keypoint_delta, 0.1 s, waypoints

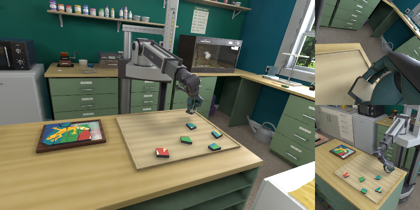R 247 421 982, -1 100 0, 56 0 83, 36, tips 15 19 122, 24 70 123, 6 70 123, -8 28 66, -16 30 57. Base. Camera 490, 4 38 92, 100 -9 0

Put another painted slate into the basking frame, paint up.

R492500485502501517497501484t500512498i500494499m500493498r499500497l500501500 B501500500
